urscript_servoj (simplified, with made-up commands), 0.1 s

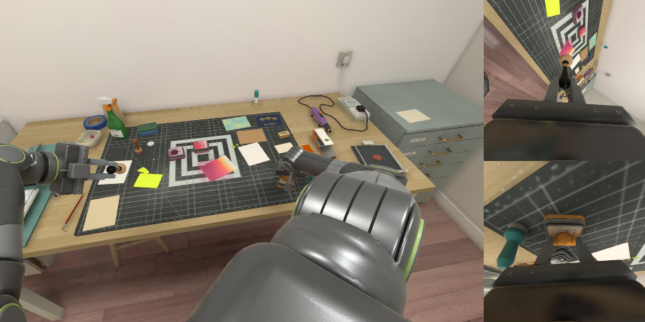R joints -13 56 69 38 -49 -124, 316 -725 42, 19 -41 -89, 91 43 0, 44. L joints 69 -18 35 44 -77 43, 627 -232 318, -3 -75 -66, 27 -65 71, 21. Torso joints 809. Camera 102 -73 764, 41 -59 -70, -83 -57 0
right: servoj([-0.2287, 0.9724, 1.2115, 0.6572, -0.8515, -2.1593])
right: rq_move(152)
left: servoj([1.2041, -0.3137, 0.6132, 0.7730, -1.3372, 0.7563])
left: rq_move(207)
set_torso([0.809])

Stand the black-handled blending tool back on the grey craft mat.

right: servoj([-0.2650, 1.0281, 1.2852, 0.6894, -0.8850, -2.1156])
right: rq_move(143)
left: servoj([1.2027, -0.3138, 0.6162, 0.7721, -1.3385, 0.7569])
left: rq_move(254)
